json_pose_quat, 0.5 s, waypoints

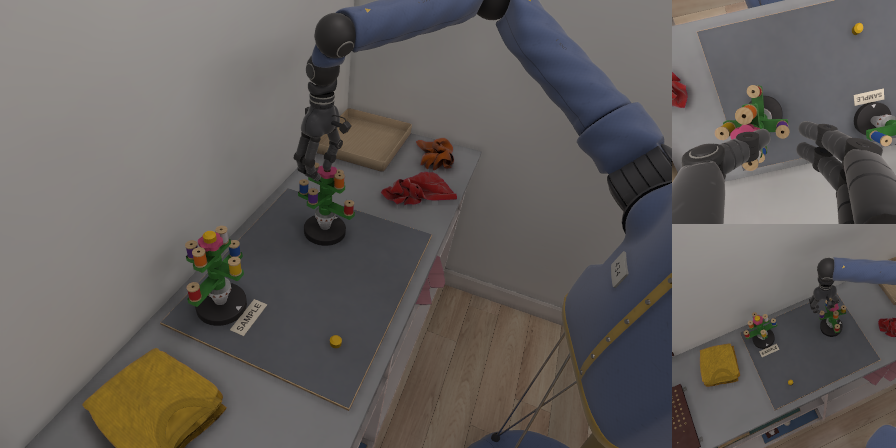R 788 -382 286, 0 4 -100, 51 86 3, 35, tips 0 -29 176, 15 28 178, -15 28 178. Base. Camera 595 651 987, 10 -75 -65, -98 -17 4
{"arm": {"position": [0.788, -0.382, 0.286], "rotation": [0.005, -0.267, -0.963, -0.019], "gripper": 0.035, "thumb": [0.000, -0.029, 0.176], "index": [0.015, 0.028, 0.178], "middle": [-0.015, 0.028, 0.178]}, "base": [0.000, 0.000, 0.000]}

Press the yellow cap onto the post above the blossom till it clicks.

{"arm": {"position": [0.730, -0.213, 0.209], "rotation": [0.007, -0.114, -0.993, -0.013]}}
